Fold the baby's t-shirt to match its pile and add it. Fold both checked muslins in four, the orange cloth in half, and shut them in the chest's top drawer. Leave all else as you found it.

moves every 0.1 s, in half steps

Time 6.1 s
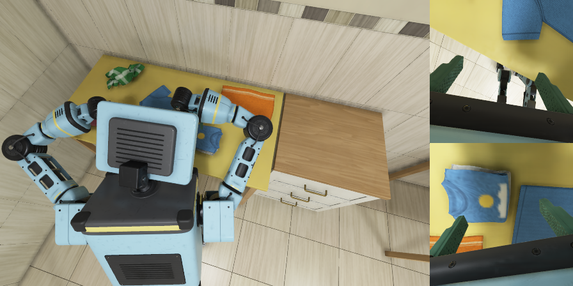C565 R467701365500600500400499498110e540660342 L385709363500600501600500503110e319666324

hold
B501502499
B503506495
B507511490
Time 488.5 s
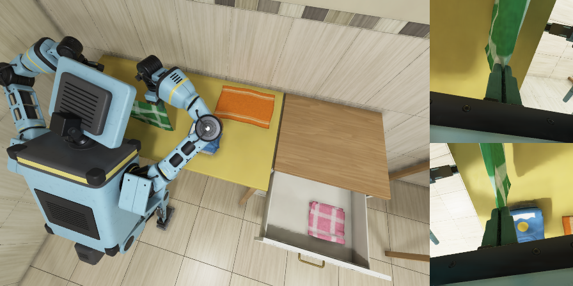C565 R438682380496599487528514595002e494653339 L356682406496599487472486405003e286653402

hold
hold
hold
hold
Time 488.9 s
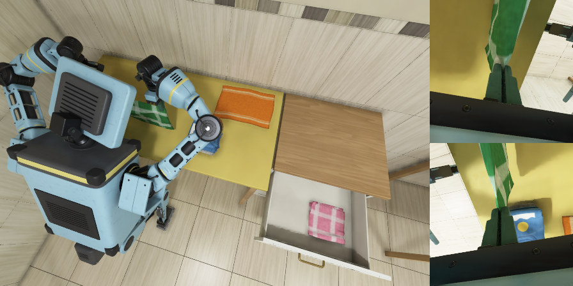C565 R438682380496599487528514595002e494653339 L356682406496599487472486405003e286653402

hold
hold
hold
hold
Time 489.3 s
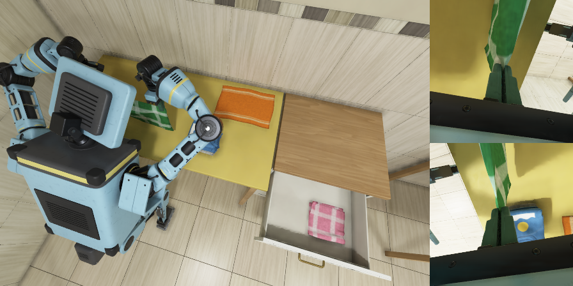C565 R438682380496599487528514595002e494653339 L356682406496599487472486405003e286653402

hold
R507500522503500499500 L506500523503500499500
R514500545507500497500 L511502545507500497500
R517502554509500497500 L515502555508500498500
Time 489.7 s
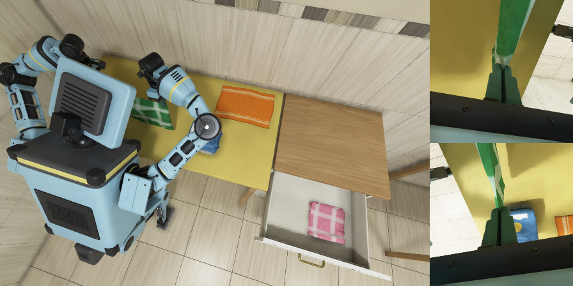C565 R440682386497599490528511595002e493653341 L357682412497599490472489405003e287653403

R518502552509500497500 L515502555509500497500e517496504
R518502552509500497500 L516502553509500497500
R517502551509498497500 L514502552511500498500
R517502551509498497500 L515502555511500498500
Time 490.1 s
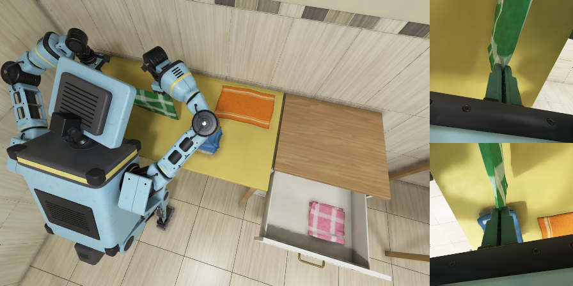C565 R443683398499600496527504596002e491654344 L360682424499600497472497404003e291653404

R517502551509500497500e488496511 L516502553509500497500
R516502553511500498500 L516502553509500497500
R516500553511500498500 L514504552509500497500
R517502551509500497500 L514504552508500498500
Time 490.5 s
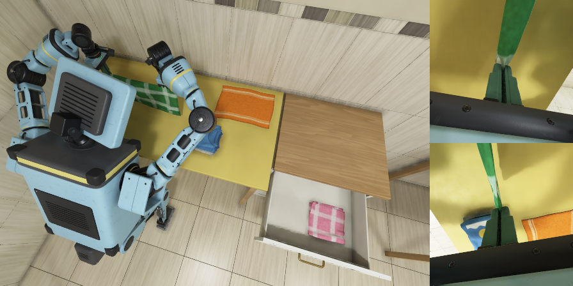C565 R447683409501600503528496596002e488654347 L363683436501600503472503404003e295655406

R516504553509500497500 L516502553510500499500e522498502
R516504556509500497500 L517502554511500498500e527494503
R516502556509500497500 L518502557510500495500
R518502557511500498500 L518504557509500497500
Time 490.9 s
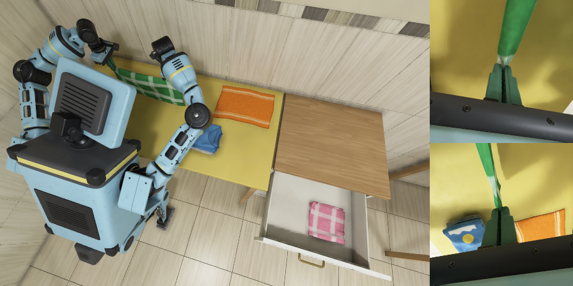C565 R450684422503599510528490596002e484655352 L367683448503599510472510405003e301655407

R517504559511500498500 L518504557511500498500
R516504556509500497500 L516506556511500498500
R514504552509500497500 L516506553509500497500
R516506549512500496500 L515506550509498497500
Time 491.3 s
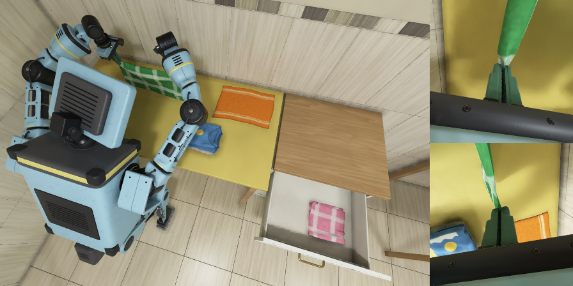C565 R454685434505598517527482595002e479656357 L370684460505599516472517405003e308656408

R514508545512500496500 L516508546511500498500
R512518541509500497500 L513518539511500498500e512508503
R510528535507500497500 L509528534509500497500e505506503
R506538523506500499500 L505538522507500497500e494514506
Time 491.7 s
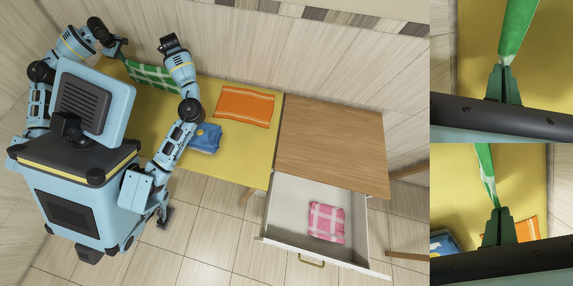C565 R456690442507597523527476593002e476658360 L373689469507597523473524407003e312658409

R501542506506500499500 L503542507504500498500
R496540481 L495540482
R491536463e539508473 L489534462
R486530455499500502500 L487530454
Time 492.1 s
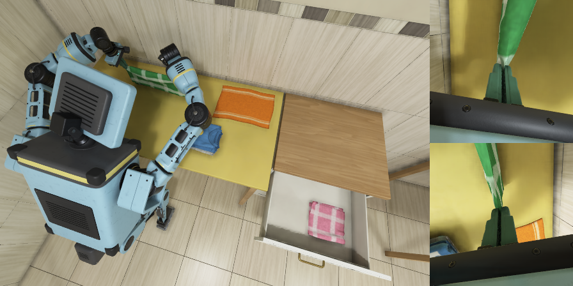C565 R455698437508597525527474593002e483662357 L372698464507597525473526407003e305662410

R486526455496500502500 L484528454496500502500
R486526455493500503500 L484524454493500503500
R486526452492500502500 L486524452492500502500
R486524452492500502500 L486524452492500502500e473504497
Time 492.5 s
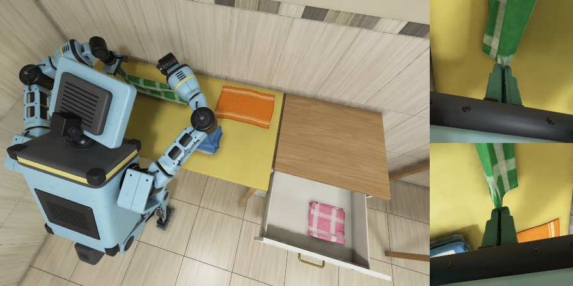C565 R452704427506598520527479594002e489664352 L369704453506598520473521406003e298664410

R487526454492500502500 L486524455492500502500e474502495
R489528455491500503500 L486526455492500502500
R488528456491500503500 L486528455491500503500
R487530458491500503500 L488528456491500503500
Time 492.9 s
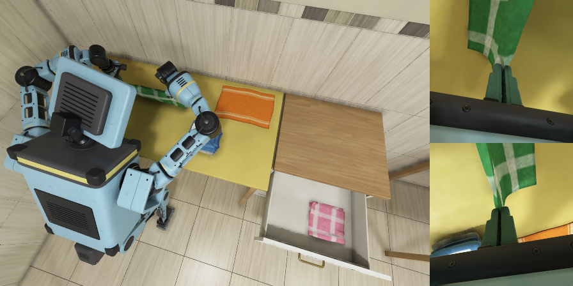C565 R449710417504599514528485595002e493666349 L366709444504599514472515405003e292666409

R488532459491500503500 L489530457491500503500
R488534459491500503500 L488534459491500503500
R487536461491500503500 L487536461489500502500
R489538462489500502500e511510490 L488538464489500502500
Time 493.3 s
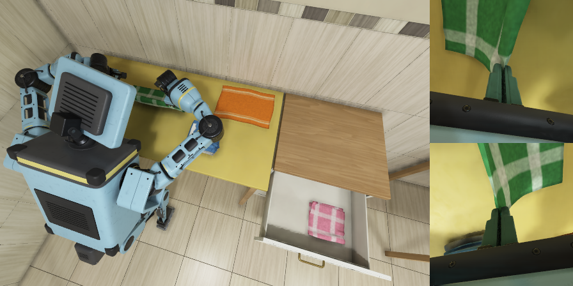C565 R447718408502600507528492596002e496669347 L363717435502600507472507404003e289669409

R491538463489500502500 L488538464491500503500
R490538465491500503500 L489538462491500503500e491508499
R488540464491500503500 L491538463491500503500
R488540464491500503500 L490538465491500503500
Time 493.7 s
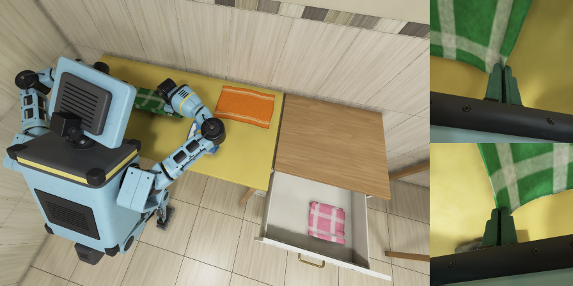C565 R444726400500600500528500596002e498672345 L361726427499600500472500404003e286672409

R490540465491500503500 L488540464490500501500
R491538466492500502500 L490538465490500501500
R490538465492500502500 L490538465491500503500
R490538465491500503500 L490538465491500503500
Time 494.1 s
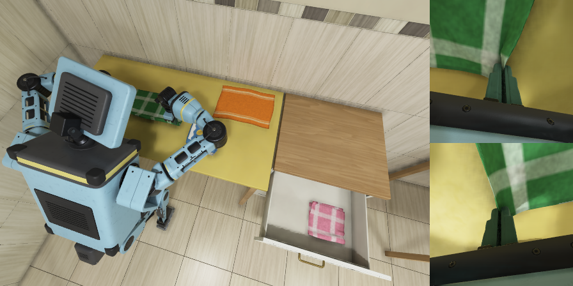C565 R442735392498600494528506596002e500677344 L359734419498600493472493404003e284676409

R490536467491500503500 L490536467491500503500
R494522480493500503500 L493522481
L497508493
R500502500
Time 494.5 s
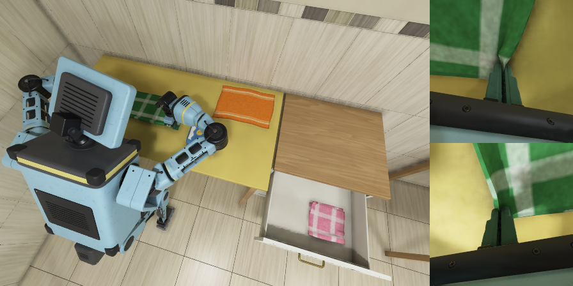C565 R441739389496599490528510595002e501680343 L358738415497600491472490404003e283679409

hold
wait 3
R501502503
hold
hold
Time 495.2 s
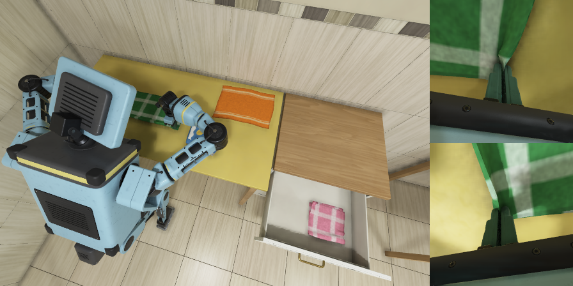C565 R441739389497599490528511595002e500680344 L358738415497600491472490404003e283679409

hold
R499500494501500498514 L497504493500500500513
R498500489501500498530 L496504488500500500529
R495498485e503488495 L495500485
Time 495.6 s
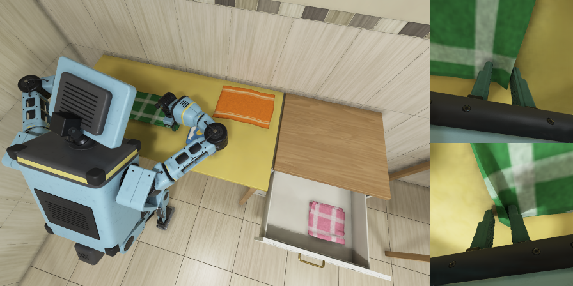C565 R441739388497600491528510596030e501680343 L357739414497600491472490404032e282679409

R494496484500500500523e503490495 L495496485498500499518e498492496
R494498484 L495496485
R497500486 L496498488500500500500
R498500492 L498500492
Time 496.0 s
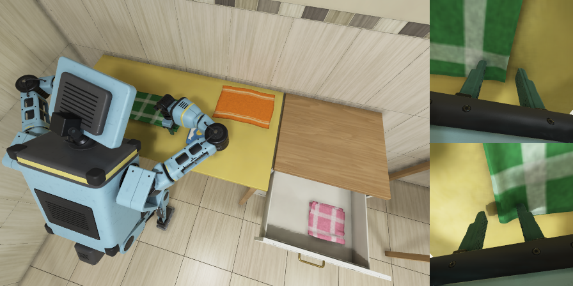C565 R440739384497600491528510596046e501679342 L356738411497599490472490404045e281678408

R498496499 L499496497
R501488506506500499500 L502488504508500498500
R503478509514500497500 L503478509515500495500
R503472509518500495500 L502472511518500495500
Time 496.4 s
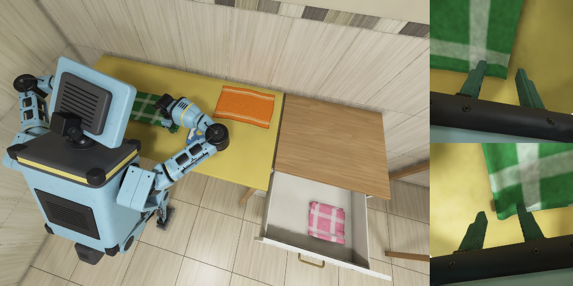C565 R440736386499600497528503596046e502677341 L357735412499600497472497404045e280677408

R502474508516500494500 L503474509515500495500
R501484506509500497500 L503484507509500497500
L501496503
hold
hold
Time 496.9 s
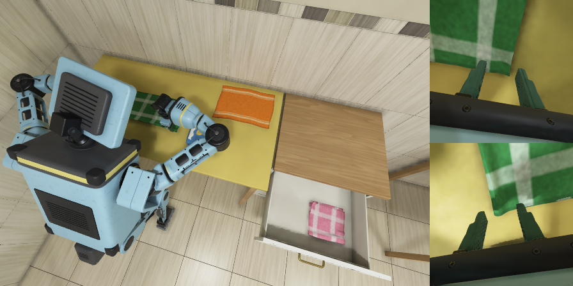C565 R440733386501600503528497596046e502675340 L357732413501600503472504404045e279675407

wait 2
L499502502
L501504503
L501502503
hold
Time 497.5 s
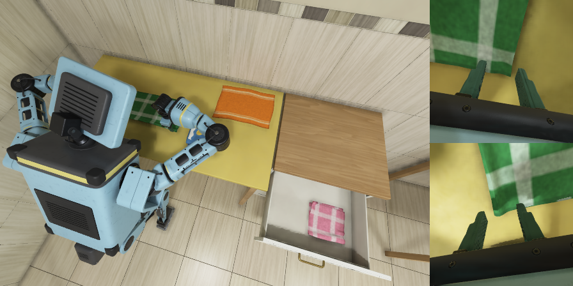C565 R440733386501600503528497596046e502675340 L357732413501600503472503404045e279675407

hold
R497516501 L497516501
R494530501 L496530502
R497532501 L497532501
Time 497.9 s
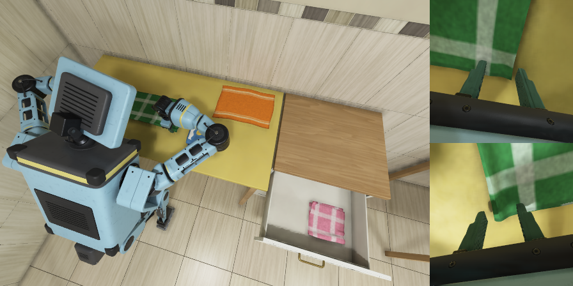C565 R440737387501600503528497596046e502677341 L356737414501600503472503404045e279677407

R500526500 L500526500
R500522500 L500522500
R500518500 L500518500
R500510500 L500510500e502494501
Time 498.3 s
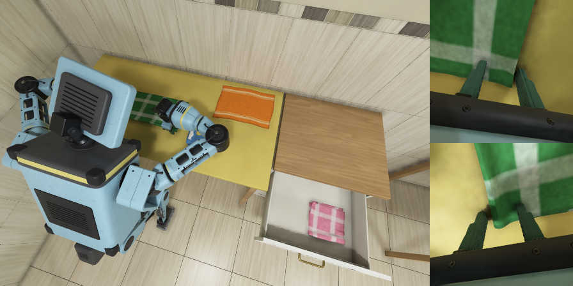C565 R440741387501600503528496596046e502680341 L356741414501600504472504404046e279679407

Re500494500 Le503494499
L500504500
hold
hold
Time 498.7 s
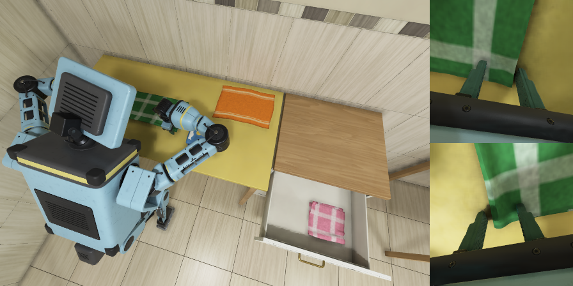C565 R440741387501600504528496596046e502679341 L356741414501600504472504404046e279678407

R501504503500500500493 L501504503499500502493
R503504507500500500487 L503504507499500502487
R503504507 L502504508
R503504507499500502494 L501504506498500499494
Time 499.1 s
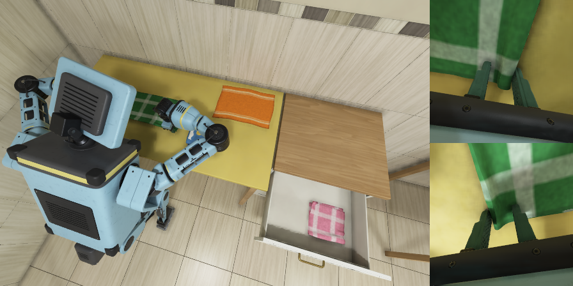C565 R440741388501600504528496596027e502679341 L357740415501600504472504404027e280678408

R502506508 L502504508
R502506508498500499495 L502504508500500500495
R503506507 L503504507
R503506507499500502495 L501504506499500502495
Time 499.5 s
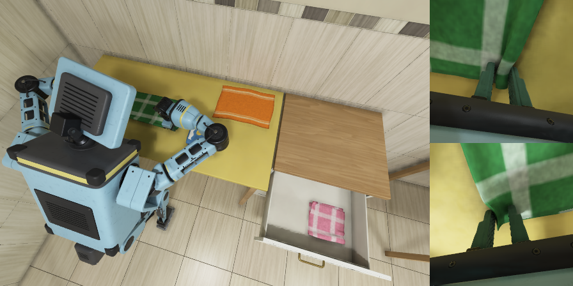C565 R440741389501600504528496596017e501679342 L357740416501600504472504404017e280679408

R505506508 L502504508
R503506507500500500496 L502506508498500499496
R503506507
R503506507498500499493 L501506506500500500493
